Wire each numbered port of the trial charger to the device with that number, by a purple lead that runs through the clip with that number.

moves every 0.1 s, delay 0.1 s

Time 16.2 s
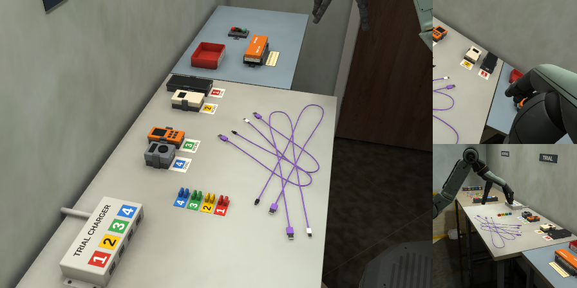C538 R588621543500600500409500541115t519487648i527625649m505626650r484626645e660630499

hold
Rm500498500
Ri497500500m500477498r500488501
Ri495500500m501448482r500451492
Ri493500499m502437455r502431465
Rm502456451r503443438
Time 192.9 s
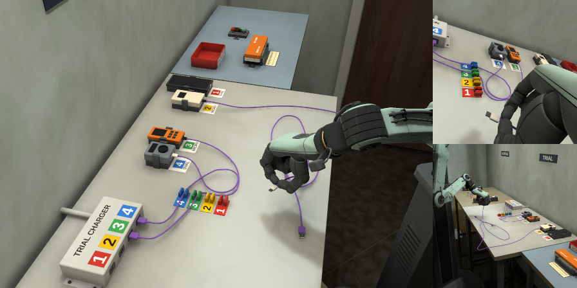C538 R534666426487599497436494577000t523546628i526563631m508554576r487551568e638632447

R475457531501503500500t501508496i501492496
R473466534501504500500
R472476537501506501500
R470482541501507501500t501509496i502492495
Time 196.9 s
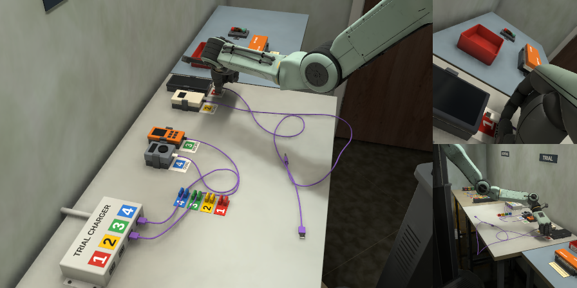C538 R504689563498599515536486592000t522547629i525563631m508554577r487551569e563618470

R497500501
R497499501
R497499501
R496500500t501505497
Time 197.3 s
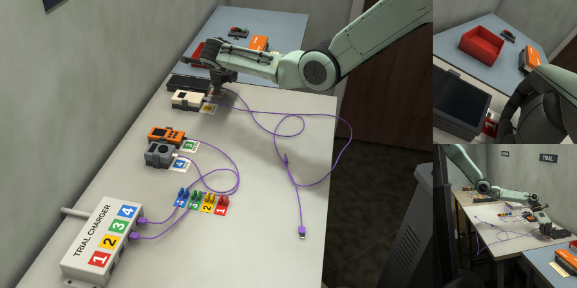C538 R503689563498599516536486592000t522547629i525564631m508554577r487551569e562617470

R495500500t501506497i501494497m500500499
R494499501t502507497i502493496r500500499
R493499501t502508496i501492495
Ri502491495m500500499
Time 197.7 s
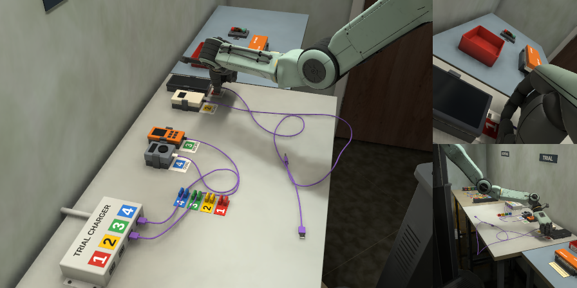C538 R503689563498599516536486592000t521548629i525564632m509554577r487551568e561617471

Ri502490494
hold
R493499499t503508496
R495499499
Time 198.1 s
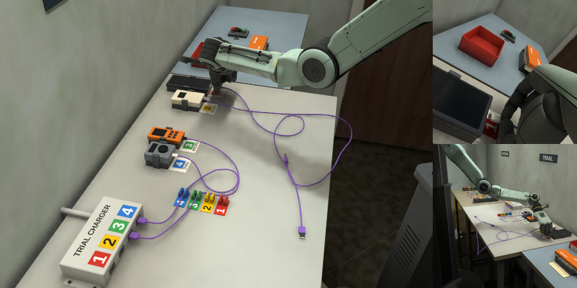C538 R503689563498599516536486592000t520548629i525565632m509554576r487551568e561616471

R499500500
R503500499
R507500498
R508500498t502507496i502491495
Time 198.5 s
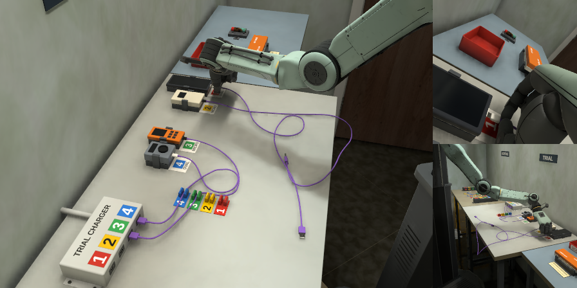C538 R504689563497599516535486592000t522547629i525564632m509554576r487551568e562618470

R506500499t501505497i501494497
R503500500t501504497i501495497
Rm500500501r500500501
hold
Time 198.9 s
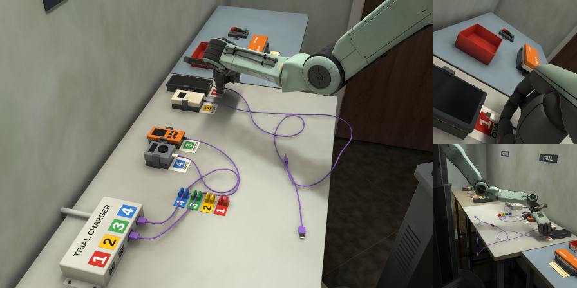C538 R506689563498599516536486592000t522547629i525563631m509554576r487551568e564619469

R499500500
hold
R498499500
R497499501501501501500
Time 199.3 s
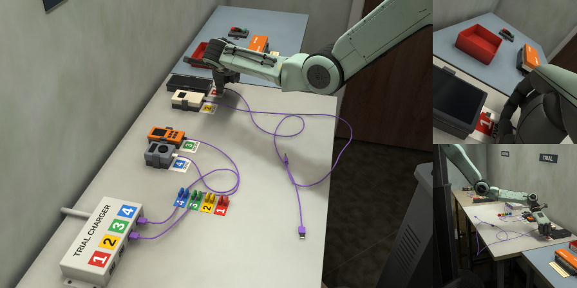C538 R506689563498599516536486592000t522547629i526563631m509554577r487551569e564619469

R496499501
R497500501501500500500
R497500501
R498500501
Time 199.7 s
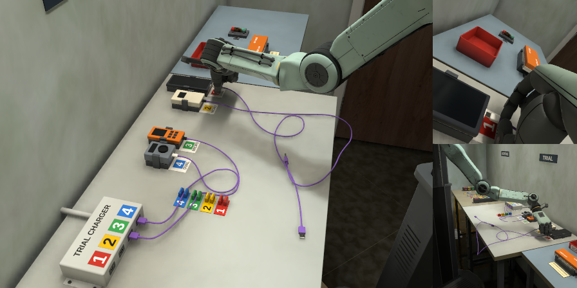C538 R504689563497598518536484592000t522547629i526563631m509554577r487551569e563618469

R497499501
R496499500
R496499500t501506497m500500501
R495499501i501494497
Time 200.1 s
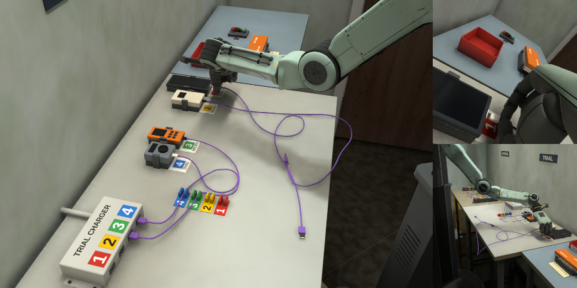C538 R503689563497598518536484592000t522547629i526563631m509554577r487551569e562617470

R494500501t501507497i501493496m500500499
R494500501t502508496r500500499
R494499500i501491495
Rt502509495
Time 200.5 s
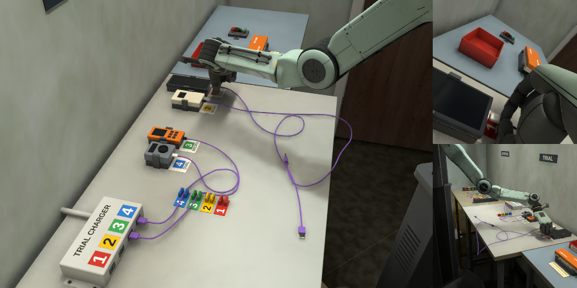C538 R503689564497598518537484592000t521547629i525564632m509554576r487551568e561616471

hold
hold
R494500501
R492499501
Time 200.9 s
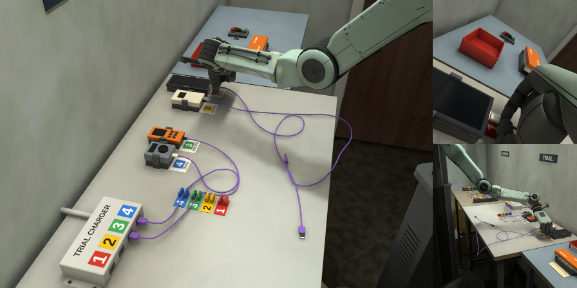C538 R502689564497598518537484592000t521547629i525564632m509554576r487551568e561616471

R491499501
R490499501
R488498501
R487497501
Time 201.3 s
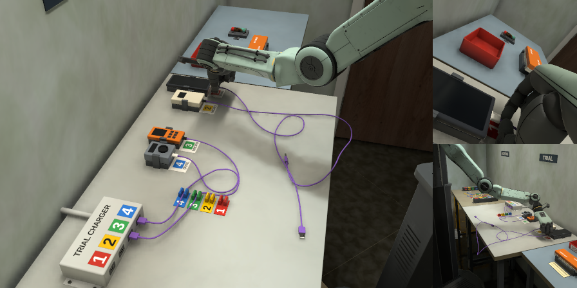C538 R502689564498598518537484592000t521547629i525564632m509554576r487551568e559615471

hold
hold
R490498500t501504498i501495497
R494498499t500499500i500499500
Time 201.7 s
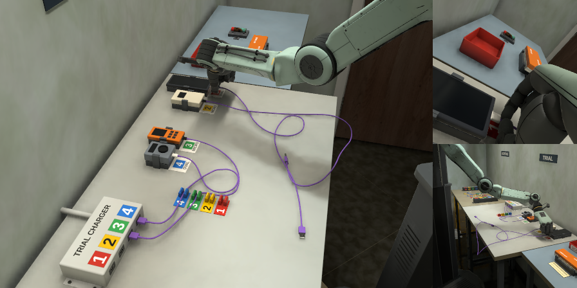C538 R502689564498598518537484592000t521548629i525565632m509554576r487551568e559615472

R498499499i500500499
R502499499500500500500i500500499
R507497498t500498500i500500499
R513494495t500498500i500500499
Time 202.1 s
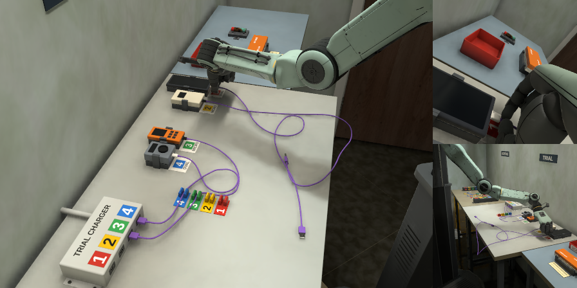C538 R502688563497598518537484592000t521547629i524566632m509554576r487551568e561617470

R515488488t500495500i499505499m500499503r500499503
R515483480499499500500t501492500i499508499m500499507r500499506
R516487470499497500500t501492500i499508499m500500507r500499506
R519494462499496501500t501496500m499500507r500499507
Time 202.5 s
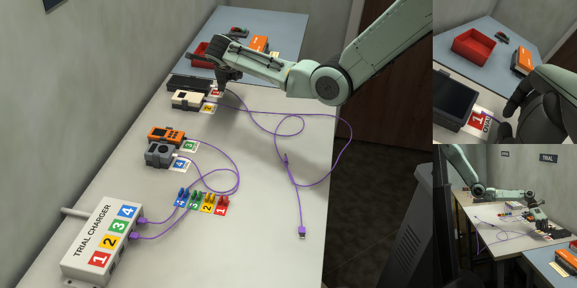C538 R508682556496598517536485592003t522540629i524572631m509553581r487550572e568623464

R521498456499495501500m499500506r500499506
R523499450499495501500m500499505r500499504
R525500446499494501500m500500502r500499502
R527500445499494501500i500499500m500500502
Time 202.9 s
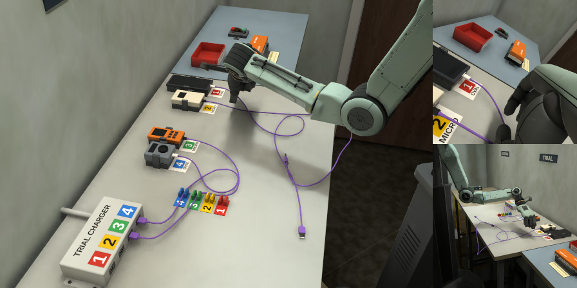C538 R517681536493598516529487595007t522538629i523576631m508552588r487549579e584633449

R527500445499494501500r500500501
R526500445498494501500m500500501
R526499445498494501500
R526499446498494501500
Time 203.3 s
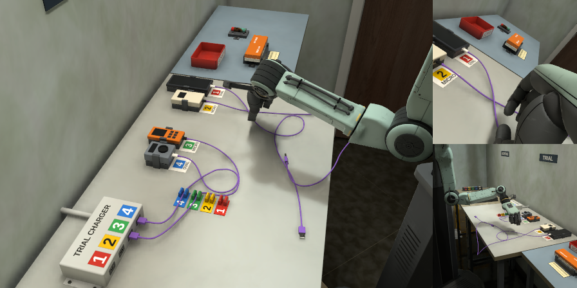C538 R529681512490598514520488597007t522538629i524575631m508552590r487548580e605638433

R527500446498494502500
R526500446498494502500
R526500447498495501500
R524500451498495501500
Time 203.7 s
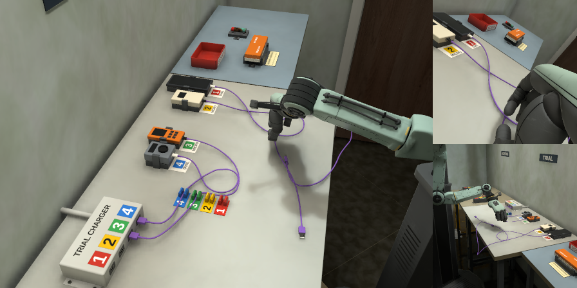C538 R540680488486598512512490599007t522538629i524575631m508552590r487549580e627636424

R522500454498495501500
R519500459498495500500
R517500464498496500500
R516500467498496501500
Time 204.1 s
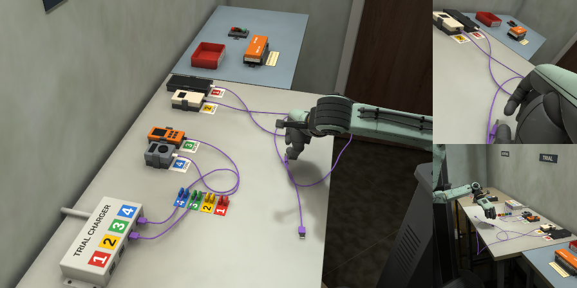C538 R549679468484598510505491599007t522538629i524575631m508552590r487549580e645631428

R515501469498496501500
R514504471498497500500
R513505472498497500500
R512507475498497500500
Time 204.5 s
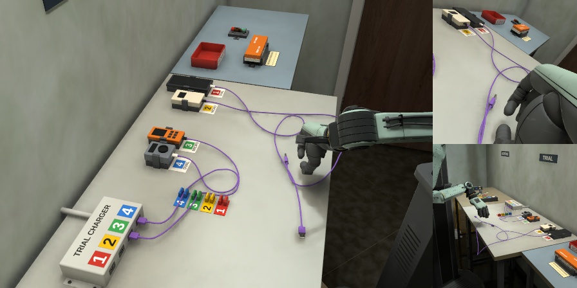C538 R555680455482598508501492600007t522538629i524575631m508552590r487549580e652628440

R509512481
R506515488
R503510495
hold
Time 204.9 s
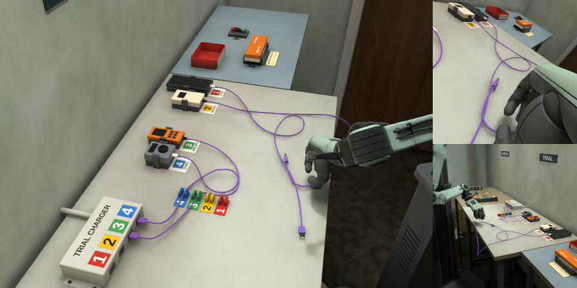C538 R559685448482598507498493600007t522538629i524575631m508552590r487549580e651627450

hold
R501508500500499500500
R501515501500498500500
R501515501500498499500
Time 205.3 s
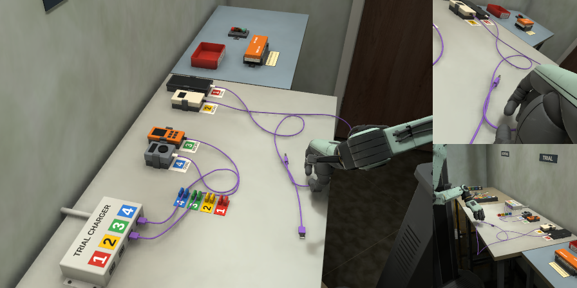C538 R559688448482598506497493600007t522538629i524575631m508552590r487549580e651627451

R501513500
R500510500
R500506500
R500503500
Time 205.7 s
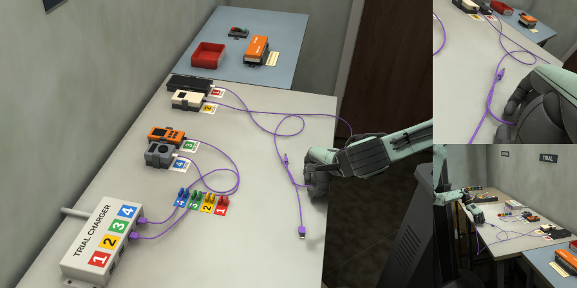C538 R559693448483598506496493600007t522538629i524575631m508552590r487549580e652627450

hold
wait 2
Rt500503500i501496500
Rt500504500i501495500
Rt500504500i501495500
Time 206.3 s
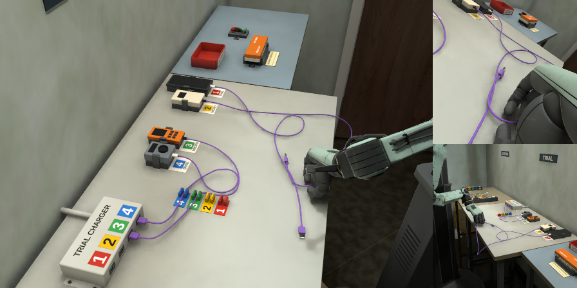C538 R559693448483598506496493600006t522538629i524574631m508552590r487549580e652627450

Rt500503500i500495500
Rt500503500i500495500
Rt500503500i500495500
Rt500504500i501495500
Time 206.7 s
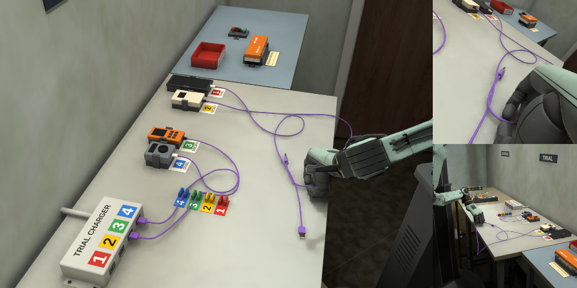C538 R559693448483598506496493600000t522543629i524568631m508552590r487549580e652627450

Rt500504500i501496500
Rt500505499i501494498
Rt500505499
Rt500501499i500498499
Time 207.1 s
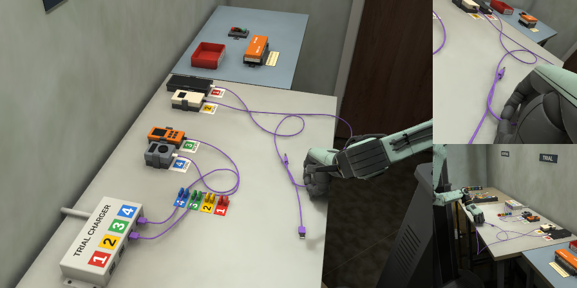C538 R559693448483598506496493600000t523546630i525564632m508552590r487549580e652627450

Rt500504497i501495497m500500499r500500499
Rt500508495i501492495m500499496r500500496
R498495499500499500500t501510495i502491495
R493487496500498499500m500500496r500500496
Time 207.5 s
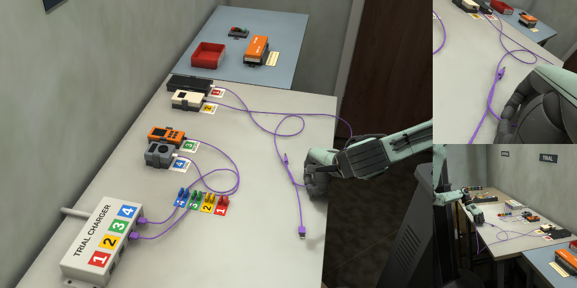C538 R559693448483598506496493600000t523546629i525562631m508552588r487549578e652627450

R489482493500498498500t500509495m500500496r500500497
R486480492501498497500m500500496r500500497
R482480490501496498500i500492495m500500496r500500497
R478481487500494498500m500500496r500501497
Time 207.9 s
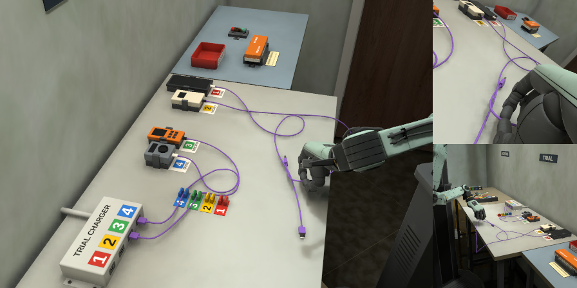C538 R555686446485599506493493599000t524547629i527562631m508552583r487549574e648629449

R475483485500494499500m500500496r500501497
R474484484500493500500m500501497r500501497
R474484483500492500500m500501498
R475482482500492501500m500502498r500501498
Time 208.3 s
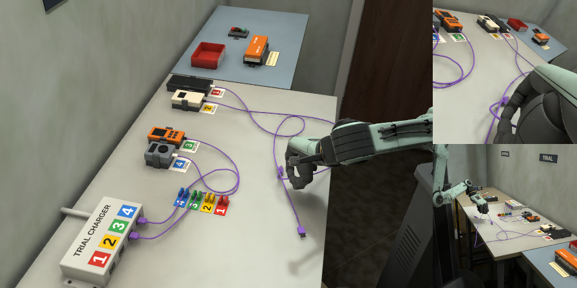C538 R545678439486599505483493598000t523547629i525562630m508552578r487550570e639633445

R478480480499491501500r500502499
R482479478498491501500
R486478477497491502500
R488476477496490502500
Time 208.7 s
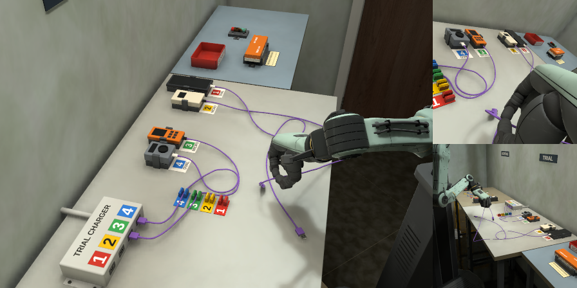C538 R535670430485599502470494595000t523547629i525562630m508554576r487552568e630635442

R490476477496490502500
R490476477496490502500
R491478478497491502500
R493482482497493501500
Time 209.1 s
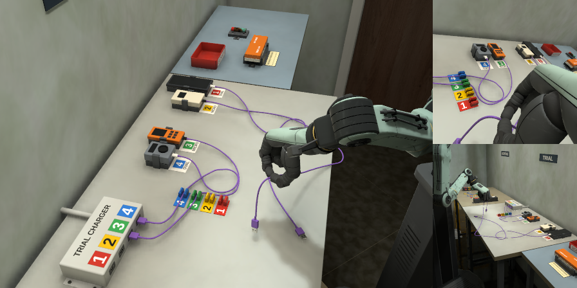C538 R530659420482598494456498590000t523547629i525562630m508554576r487552568e624636440

R496489489498495501500
R498495496
hold
hold
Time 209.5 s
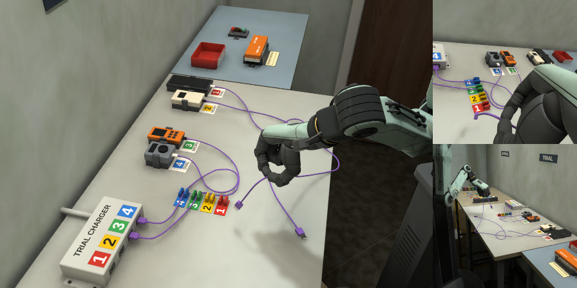C538 R528654414481598490450499586000t523547629i525562630m508554576r487552568e621637439

hold
hold
hold
hold
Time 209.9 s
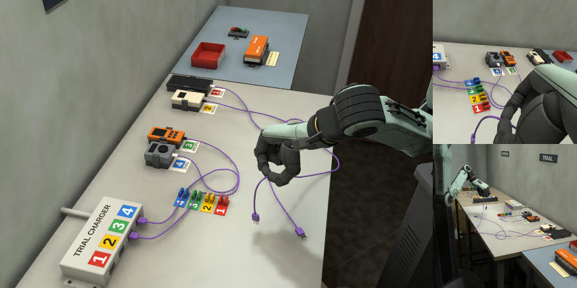C538 R527654414481598490450499587000t523547629i525562630m508554576r487552568e621637438

hold
hold
hold
hold
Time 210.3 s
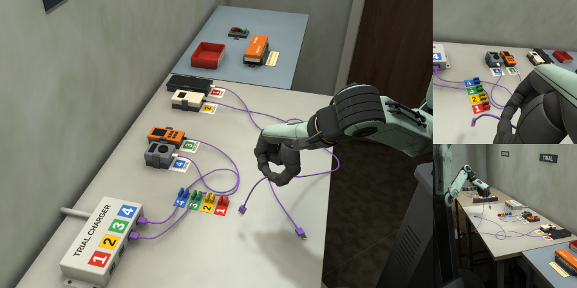C538 R527654414481598490450499587000t523547629i525562630m508554576r487552568e621637439

hold
hold
hold
hold
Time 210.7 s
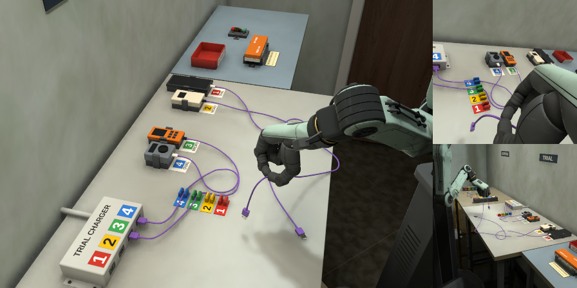C538 R527654414481598490450499587000t523547629i525562630m508554576r487552568e621637439

hold
hold
hold
hold
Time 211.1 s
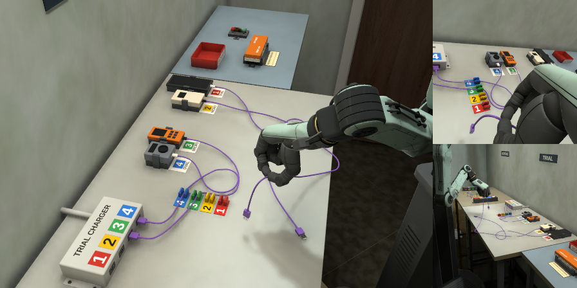C538 R527654414481598490450499587000t523547629i525562630m508554576r487552568e621637439

R499501492501494499500
R498502484502488499500
R497503477504483499500
R497505472505479499500
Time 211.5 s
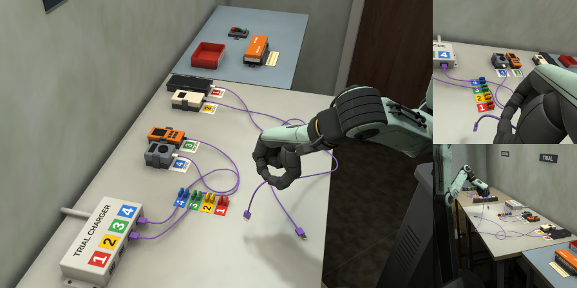C538 R527654411483598490442498582000t523547629i525562630m508554576r487552568e621637439

R497506473504478499500
R497508479503480499500
R498513493502485500500
R499517506501491500500
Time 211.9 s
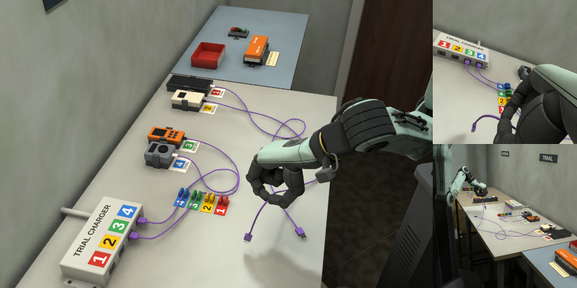C538 R526657400488599493420494560000t523547629i525562630m508554576r487552568e620637440

R500517515500495501500
R501517518499497501500
R501517519500498500500
R501518519500498500500
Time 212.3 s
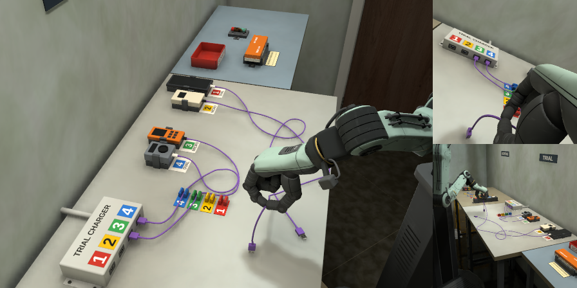C538 R525664405488599492414494551000t523547629i525562630m508554576r487552568e628635444

R501518519500497501500
R501517521500498501500
R501518521500498500500
R500518520500498500500
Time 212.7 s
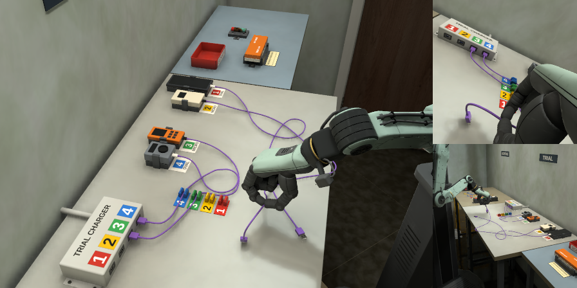C538 R526672413489599492412494548000t523547629i525562630m508554576r487552568e637633444

R500519519500498501500
R500519518
R500519517500499500500
R500519516500498500500
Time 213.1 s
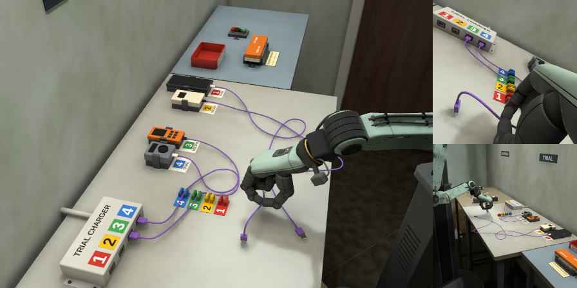C538 R526681422489599491411494545000t523547629i525562630m508554576r487552568e644631440

R500519514
R501517511
R501516509
R501514507
